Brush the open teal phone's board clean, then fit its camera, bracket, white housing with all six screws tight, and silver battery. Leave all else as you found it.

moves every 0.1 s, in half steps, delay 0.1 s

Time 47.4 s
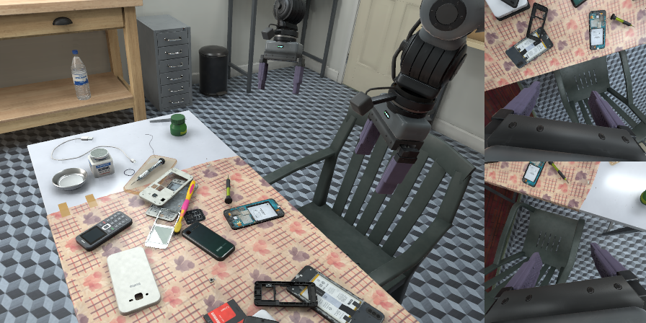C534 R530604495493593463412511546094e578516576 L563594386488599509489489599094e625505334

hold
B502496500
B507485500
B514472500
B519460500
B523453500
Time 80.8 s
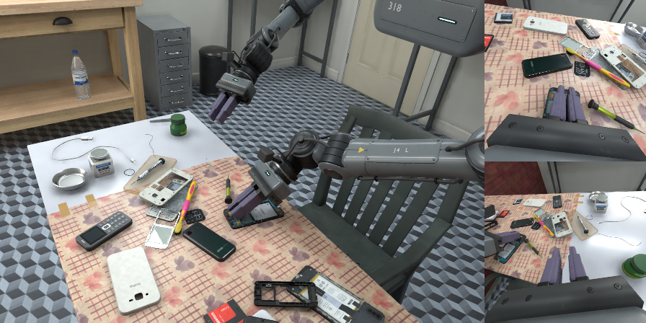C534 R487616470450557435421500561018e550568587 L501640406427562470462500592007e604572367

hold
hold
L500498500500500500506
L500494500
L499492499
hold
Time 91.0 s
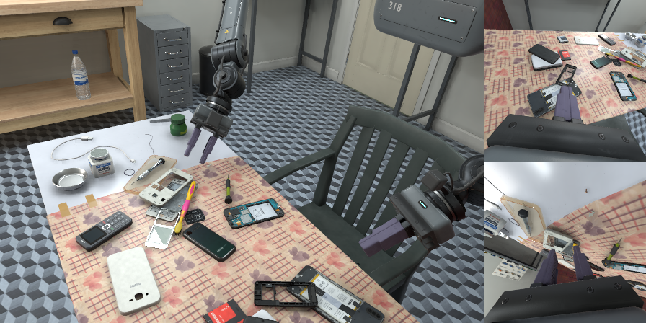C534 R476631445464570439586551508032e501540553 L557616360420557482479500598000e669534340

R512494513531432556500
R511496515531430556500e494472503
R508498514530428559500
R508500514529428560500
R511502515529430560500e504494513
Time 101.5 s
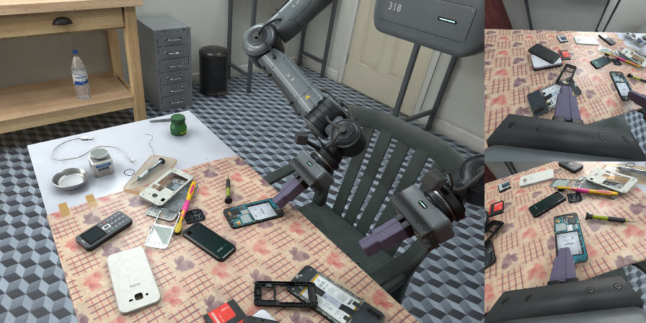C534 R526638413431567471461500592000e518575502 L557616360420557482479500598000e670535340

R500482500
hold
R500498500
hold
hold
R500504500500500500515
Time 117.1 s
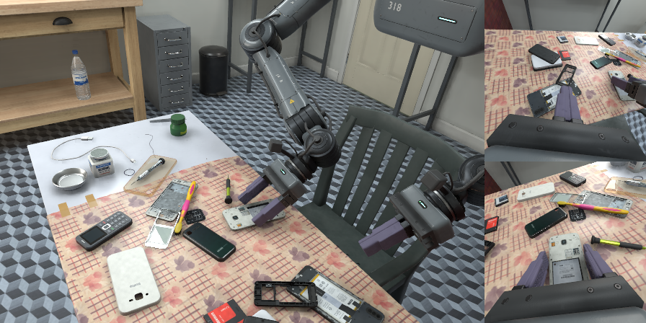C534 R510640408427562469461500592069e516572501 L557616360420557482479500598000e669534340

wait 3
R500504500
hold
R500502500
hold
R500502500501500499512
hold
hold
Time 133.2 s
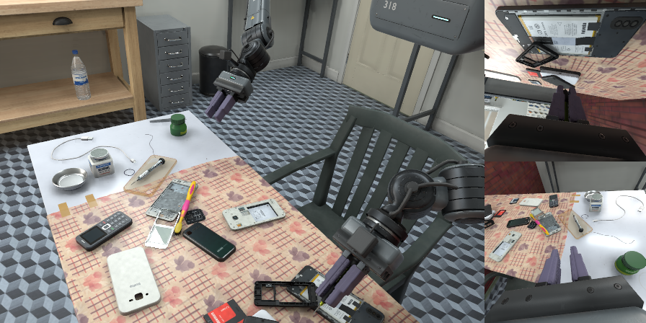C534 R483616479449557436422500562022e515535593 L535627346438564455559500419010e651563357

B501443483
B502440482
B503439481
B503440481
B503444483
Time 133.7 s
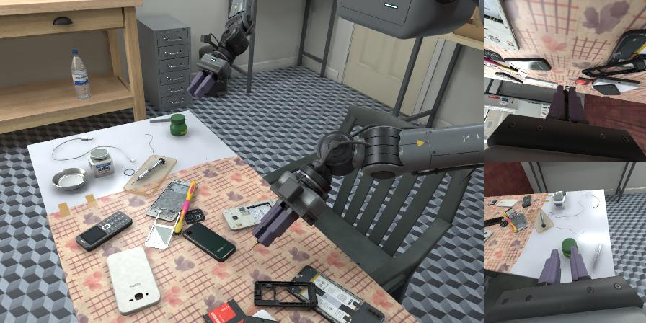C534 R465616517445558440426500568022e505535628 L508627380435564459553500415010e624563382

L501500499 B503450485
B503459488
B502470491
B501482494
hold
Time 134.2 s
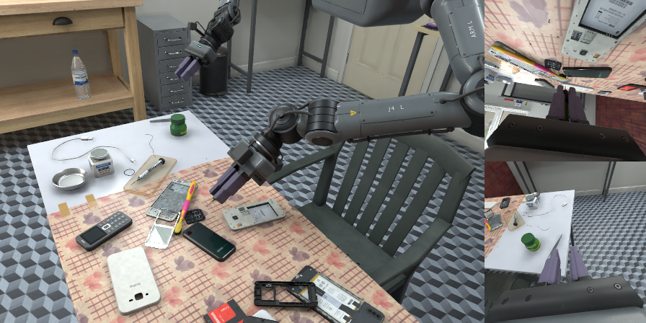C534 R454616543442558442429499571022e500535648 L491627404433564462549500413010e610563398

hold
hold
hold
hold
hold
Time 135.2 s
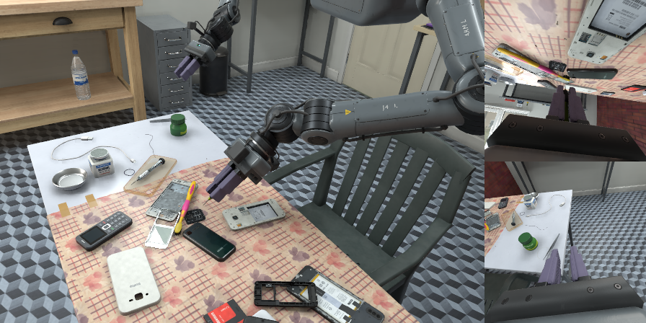C534 R454616544442558443430500571022e500535649 L490629405433564462549500413010e608564400

L496524498
L499516499
hold
hold
hold
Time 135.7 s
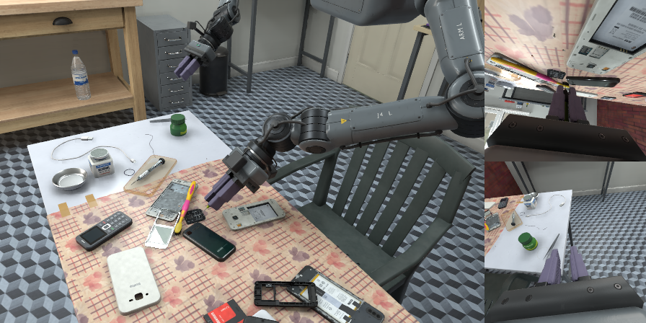C534 R454616544442558443430500571022e500535649 L489633405433564462549500413010e607566401

L505498509508502488500
L512496516515502478500
L516494518517500471500
L521496519518500467500e462506503
L522494521520500465500e443500501
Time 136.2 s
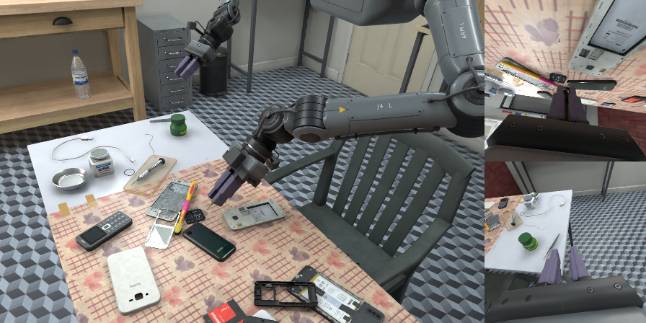C534 R454616544442558443430500571022e500535649 L492633408444578470548501412010e603566401

L523496522521500461500e422492499
L526498525526500451500e398480499
L529498525527500447500e388466500
L523502522526498451500e397450498
L518508516521498458500e411436495
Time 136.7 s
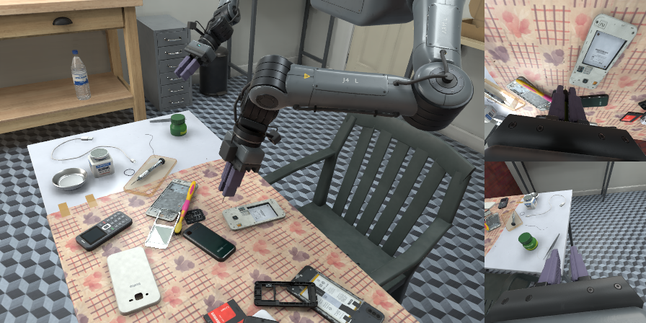C534 R453616544442557443430500571022e500535649 L498632415480598490548501412010e579559400

L512508508515500469500e435446498
L504506502509500483500e460466501
L504504502505500490500
L503502500
L500502500500500500500
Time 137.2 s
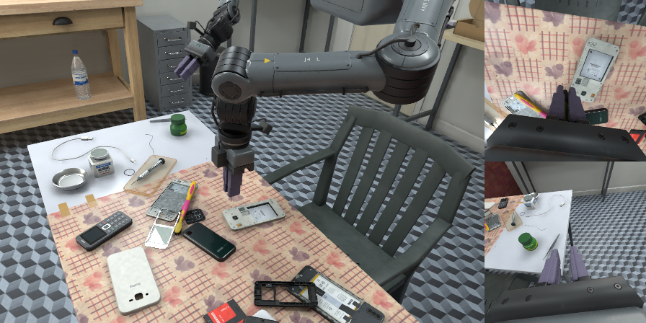C534 R454616544442558443430500571022e500535649 L501634417501600500548500412010e569551400

hold
L500500500
L500506500
L500512500e497494497
L500512500e494490497
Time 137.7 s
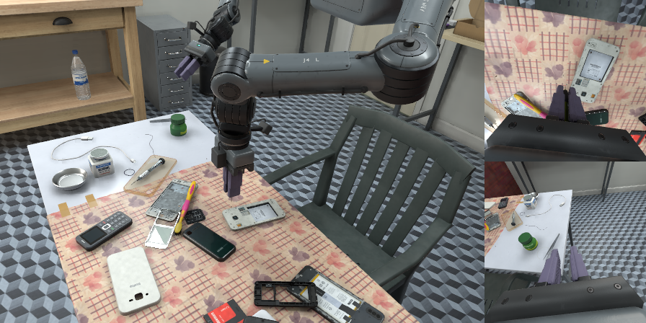C534 R454616544442558443430500571022e500535649 L501635417500600500548500412010e569551400

L499508499e497490497
L500506497e500492497
Le497490497
L500500497
Le500492497
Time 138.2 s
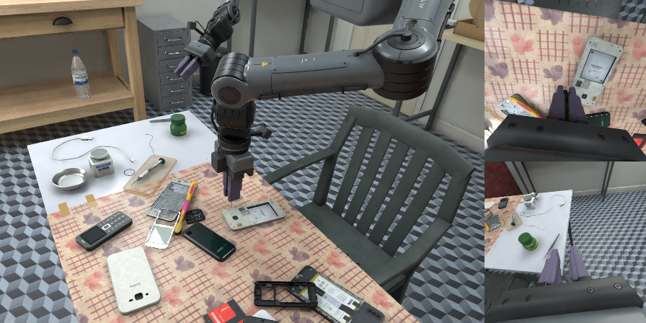C534 R454616544442558443430500571022e500535649 L501637416500600500548500412010e568548400

L500498497e499486496
L500490497e497482494
L501484499500492500500e499478493
L504480499500476500500e502472490
L506482497500448500500e499466490
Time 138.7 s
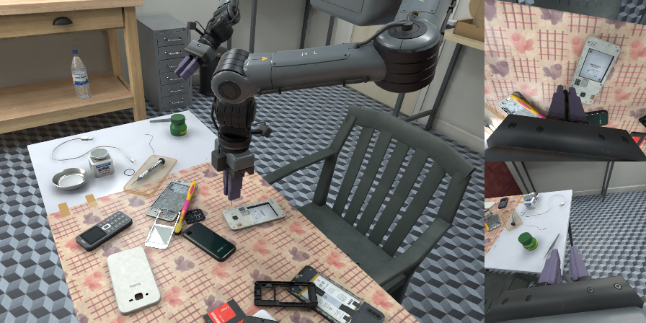C534 R454616544442558443430500571022e500535649 L501635416500600500551500414010e568544398

L507490493500424500500e503478492
L507498493500428500500
L507504496500448500500
L504508499500474500500
L501510499500492500500
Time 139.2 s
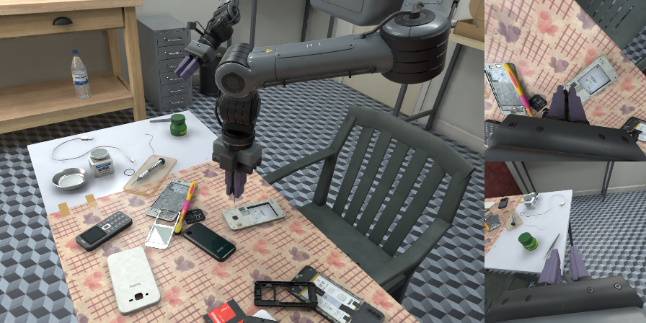C534 R454616544442558443430500571022e500535649 L503633414500600500590500456010e569541397

L500506500
hold
hold
hold
hold
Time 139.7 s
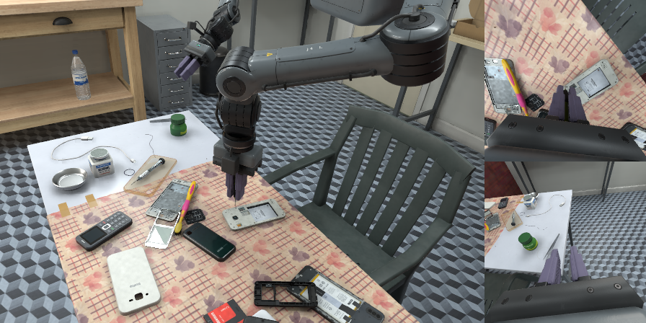C534 R454616544442558443430500571022e500535649 L503634414500600500590500457010e569542397

hold
hold
hold
hold
L500502500
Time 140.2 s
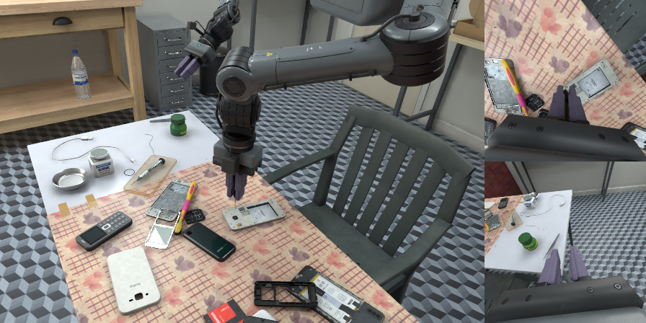C534 R454616544442558443430500571022e500535649 L503634414500600500590500457010e569542397

L501502499
L503502494
L505500490
L505500490
L502500493
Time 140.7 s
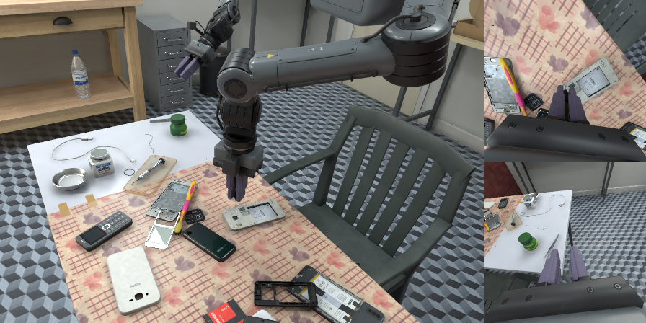C534 R454616544442558443430500571022e500535649 L504635413500600500590500457010e570542396

L502500496
hold
hold
hold
hold
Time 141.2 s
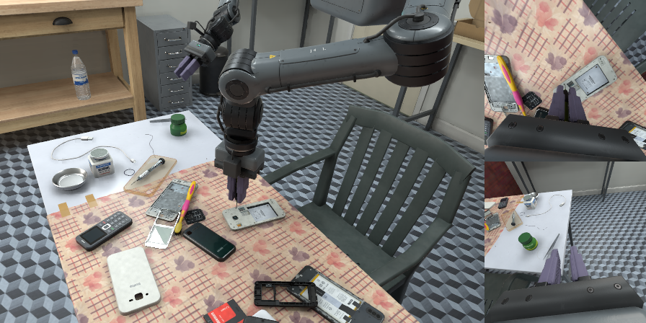C534 R454616544442558443430500571022e500535649 L504635412500600500590500457010e571541396

L499500501
hold
L499500501
L500500503
hold
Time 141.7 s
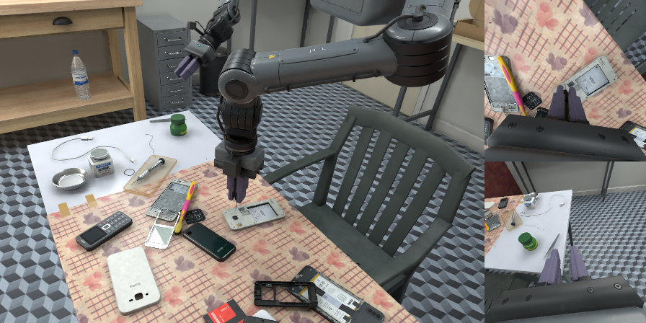C534 R454616544442558443430500571022e500535649 L504635412500600500590500457010e570542396

L499502501
hold
hold
L501500501
L501496501
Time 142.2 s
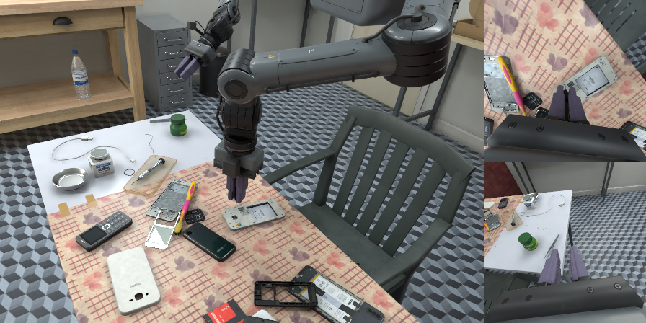C534 R454616544442558443430500571022e500535649 L503635413500600500590500457010e570542396

L500494500
hold
hold
L500502500
hold
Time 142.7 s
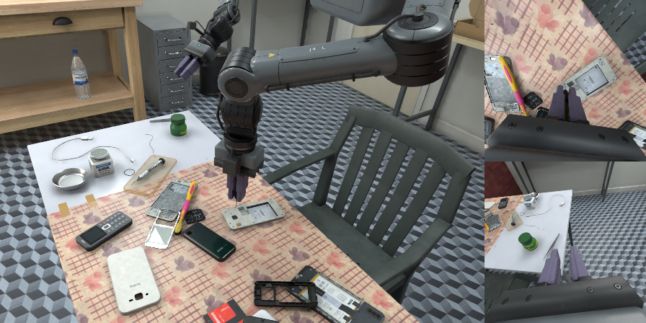C534 R454616544442558443430500571022e500535649 L504634413500600500590500457010e570541396

L500504500
L500504500
hold
hold
L500498500
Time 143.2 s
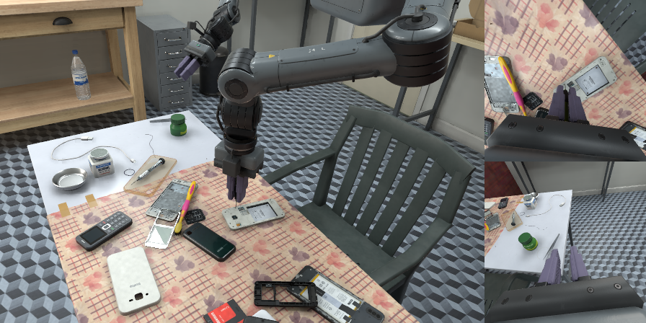C534 R454616544442558443430500571022e500535649 L503635413500600500590500457010e570542396

L499496501
L496496507
L494498511
L495502510
L498504504
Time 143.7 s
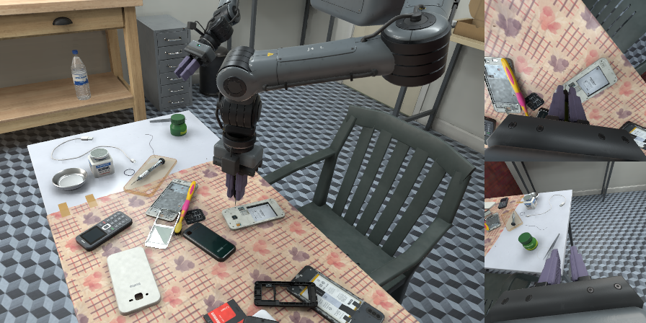C534 R454616544442558443430500571022e500535649 L503634414500600500590500457010e569542397

L503504494
L503502489
L505500490
L503500494
L502500496
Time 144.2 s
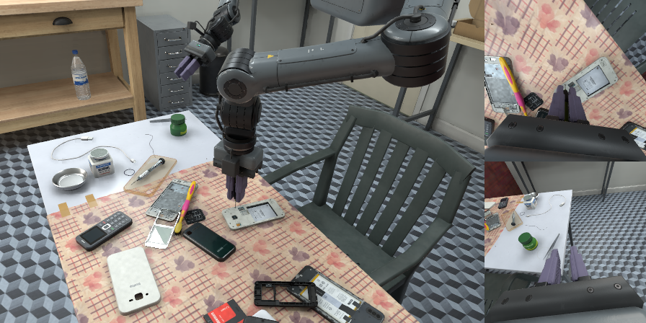C534 R454616544442558443430500571022e500535649 L503635413500600500590500457010e570542397

hold
hold
hold
L499498501
hold
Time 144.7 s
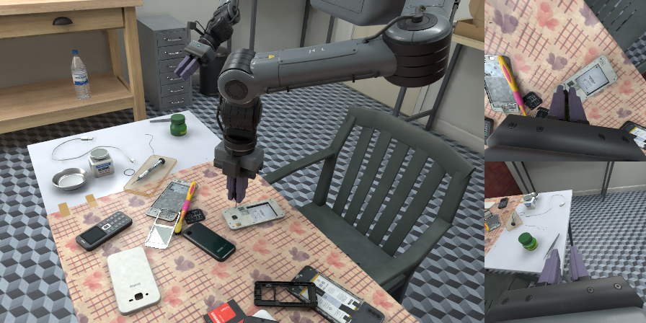C534 R454616544442558443430500571022e500535649 L503635412500600500590500457010e570542396

L500500503
hold
L500502503
hold
L499500501
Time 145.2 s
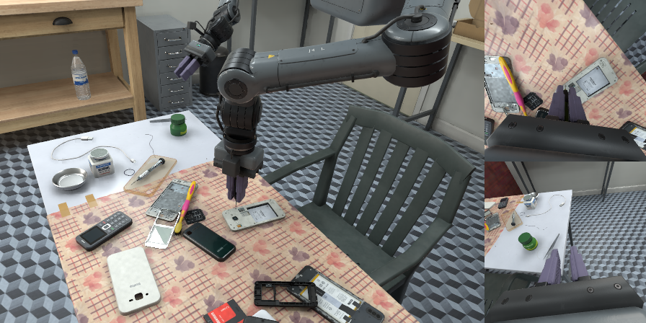C534 R454616544442558443430500571022e500535649 L503635413500600500590500457010e570542397

L499500501
hold
hold
L500498500
L500494500
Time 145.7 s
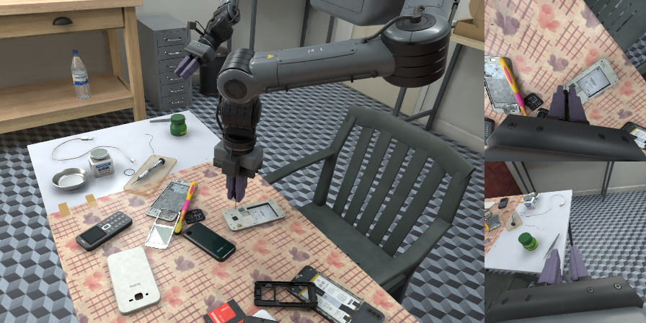C534 R454616544442558443430500571022e500535649 L503635413500600500590500457010e570542397

hold
hold
L500502500
L500504500
hold
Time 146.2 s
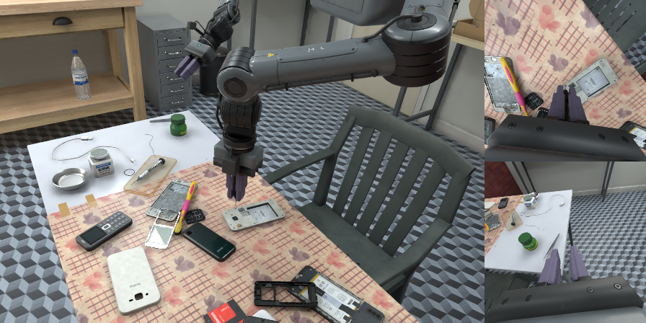C534 R454616544442558443430500571022e500535649 L503634413500600500590500457010e570542397

L500504500
hold
L503502500
hold
hold
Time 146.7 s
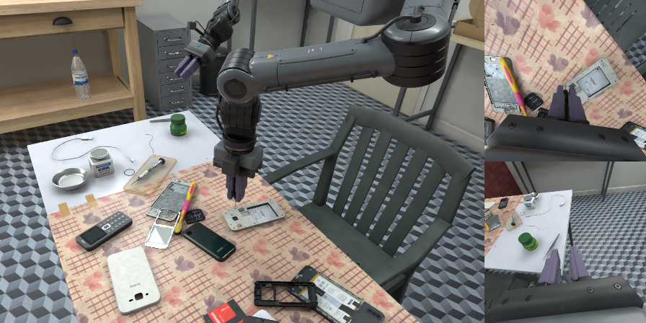C534 R454616544442558443430500571022e500535649 L503635413500600500590500457010e570542397

L500502500
hold
hold
hold
hold
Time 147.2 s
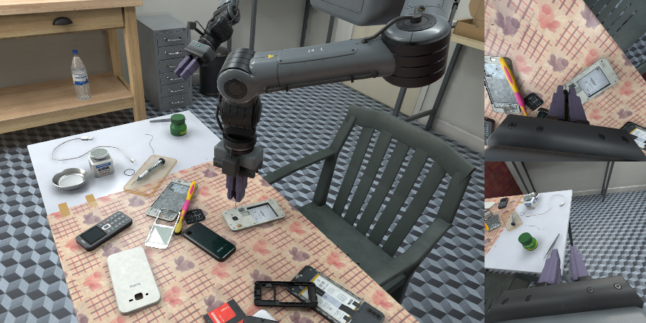C534 R454616544442558443430500571022e500535649 L503635413500600500590500457010e570542397

hold
hold
L500498500
L500496500
L499496501
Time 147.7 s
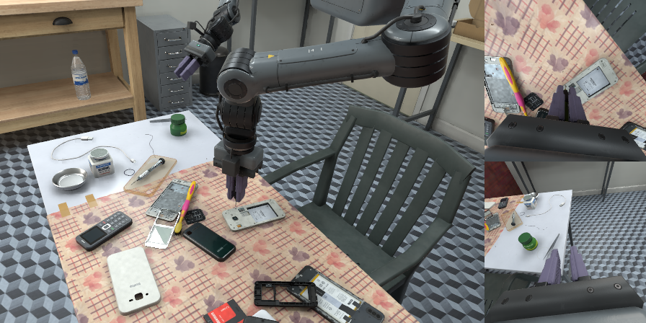C534 R454616544442558443430500571022e500535649 L503634413500600500590500457010e570542397

L497500503
L497502503
L499504501
L502502496
L505500490
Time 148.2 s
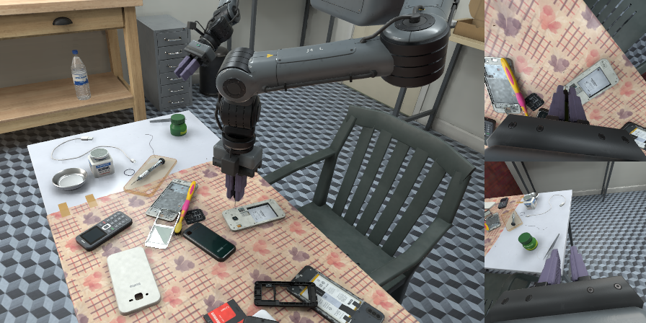C534 R454616544442558443430500571022e500535649 L503635414500600500590500457010e570542397

L505500490
L504500493
L502500496
hold
hold
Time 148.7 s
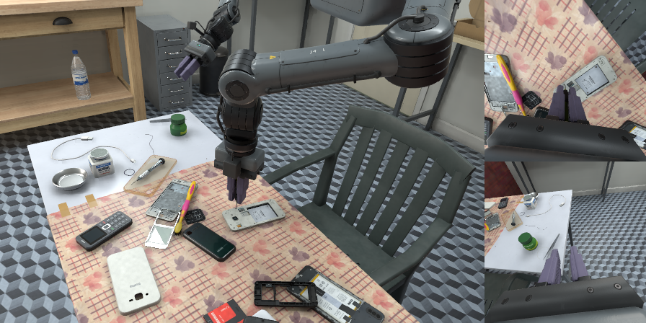C534 R454616544442558443430500571022e500535649 L504635412500600500590500457010e571542396

hold
hold
hold
L499500501
L500500503
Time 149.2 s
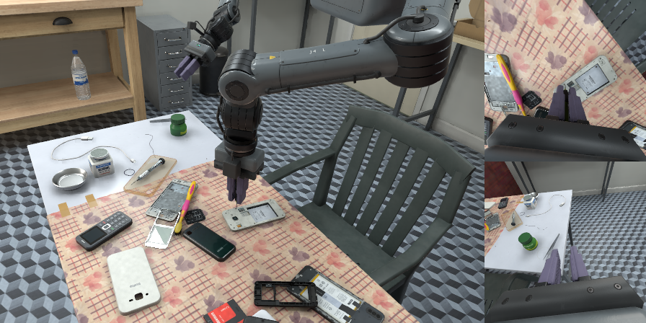C534 R454616544442558443430500571022e500535649 L504635412500600500590500457010e570542396

L498500504
hold
hold
L500504500
hold
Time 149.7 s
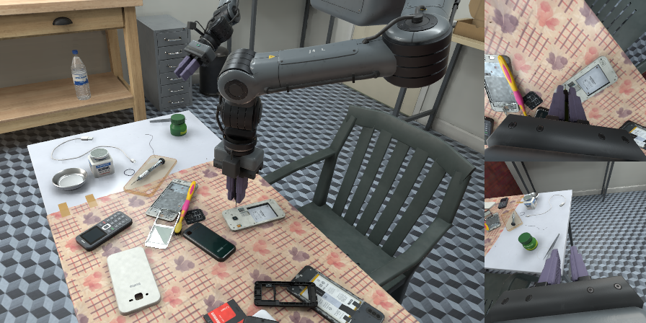C534 R454616544442558443430500571022e500535649 L503635412500600500590500457010e570542397

L501502501
L501498501
L500496500
hold
hold
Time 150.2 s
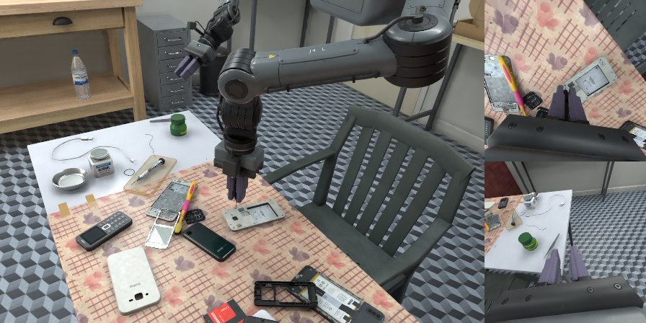C534 R454616544442558443430500571022e500535649 L503634412500600500590500457010e570542396

L500500500
L500502500
L500504500
L500504500
hold
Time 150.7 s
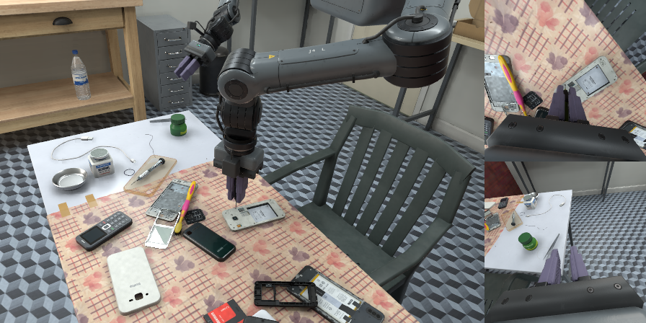C534 R454616544442558443430500571022e500535649 L503635412500600500590500457010e570542397

hold
L500498500
L499496501
L497496506e494492500
L497498508
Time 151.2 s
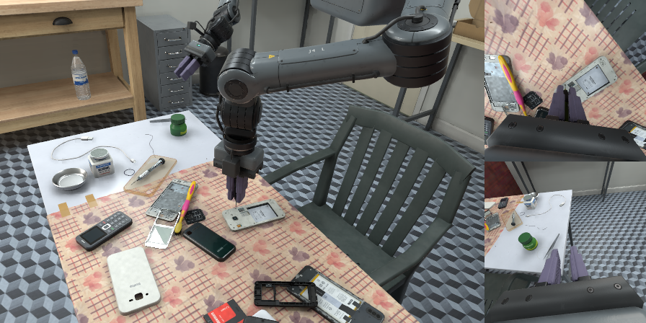C534 R454616544442558443430500571022e500535649 L503634413500600500590500457010e570541396

L497502508
L500504506
L503502497
L505500490
L503500489
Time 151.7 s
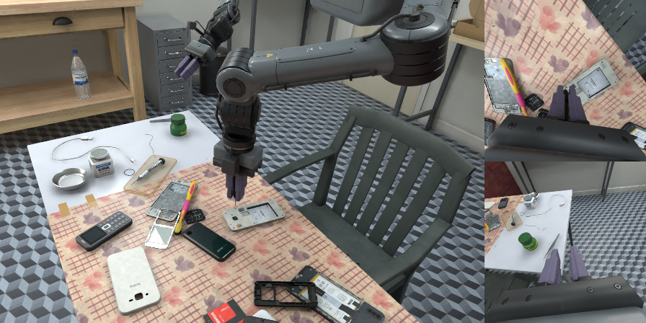C534 R454616544442558443430500571022e500535649 L503635413500600500590500457010e570541396

L503500492
hold
hold
hold
hold
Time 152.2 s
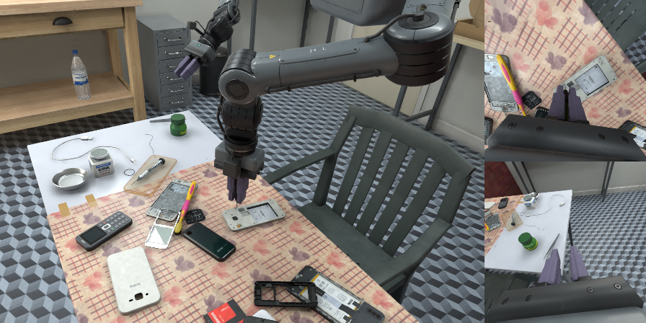C534 R454616544442558443430500571022e500535649 L504635412500600500590500457010e570541396

hold
hold
L499500501
hold
L498500504
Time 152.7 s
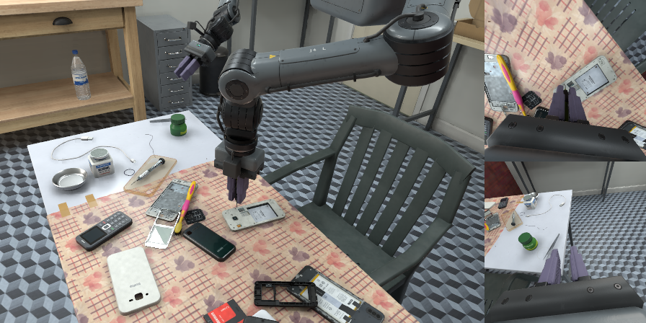C534 R454616544442558443430500571022e500535649 L504635412500600500590500457010e570541396

L500502503
hold
L500502500
hold
hold
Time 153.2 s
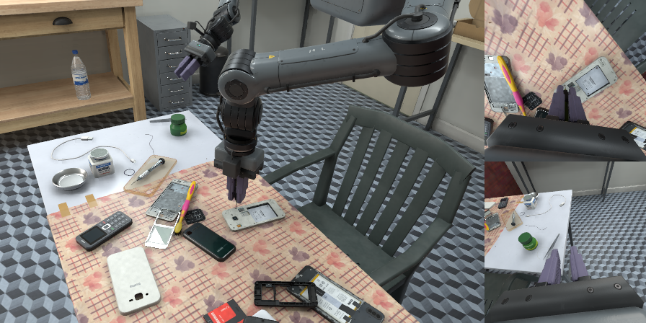C534 R454616544442558443430500571022e500535649 L504635412500600500590500457010e570542396

L499496499
L499492499
hold
hold
L501502501
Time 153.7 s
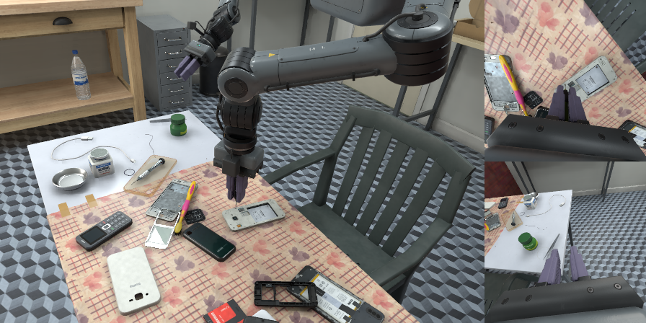C534 R454616544442558443430500571022e500535649 L503634412500600500590500457010e570541396

L500504500
L500504500
L500504500
hold
hold
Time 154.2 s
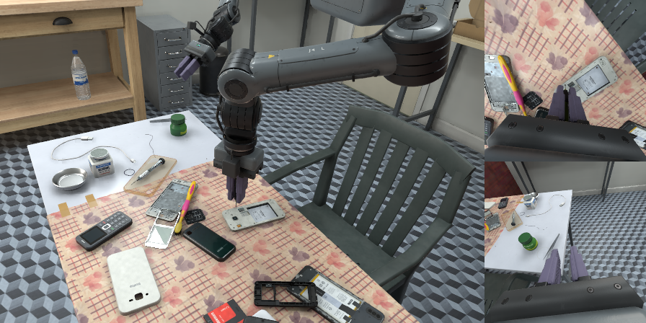C534 R454616544442558443430500571022e500535649 L503635412500600500590500457010e570541396

L500500500
L499496501
L497496506
L495498510
L497502508
